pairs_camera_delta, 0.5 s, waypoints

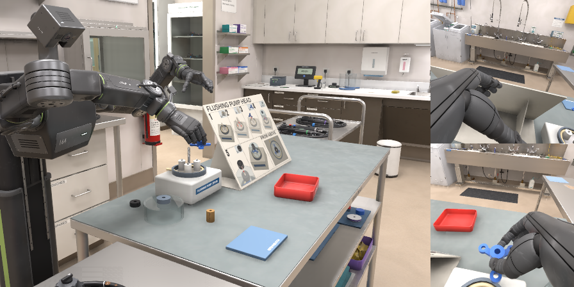R -45 -7 1146, 39 69 61, 74 16 -65, 8, tips 12 24 104, 13 54 105, 5 38 53, -9 36 47, -18 35 43. L -68 -205 1461, 6 78 -62, -99 12 6, 81, tips 13 10 103, 18 -89 104, 3 -89 105, -11 -90 102, -24 -88 86. Base. Camera 1345, 1 -97 -24

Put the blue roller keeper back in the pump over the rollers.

R: position x=-39 y=-2 z=+45 rotation rx=-0.1 ry=+7.2 rz=+2.4 grip=-8 thumb thumb_x=+1 thumb_y=+7 thumb_z=-2 index index_x=+1 index_y=-7 index_z=-2 middle middle_x=+0 middle_y=+0 middle_z=+0 ring ring_x=+0 ring_y=+0 ring_z=+0 little little_x=+0 little_y=+0 little_z=+0 | L: position x=+0 y=+0 z=+0 rotation rx=+0.1 ry=+0.0 rz=+0.0 | base forward=+0 left=+0 turn_left=+0.0
